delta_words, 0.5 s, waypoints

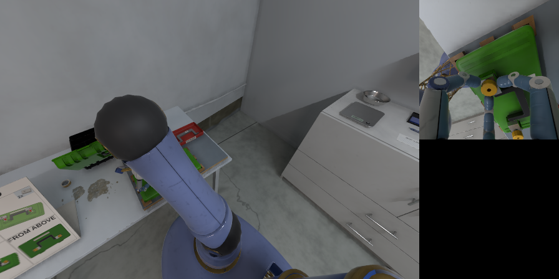R -261 645 347, -1 100 0, 33 0 95, 32, tips 0 -24 133, 21 12 133, -21 12 132. Base. Camera 724, 0 73 68, 100 0 0

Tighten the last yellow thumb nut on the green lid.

R right 0 ccw 67 close 1t500500500i500500500m500500500
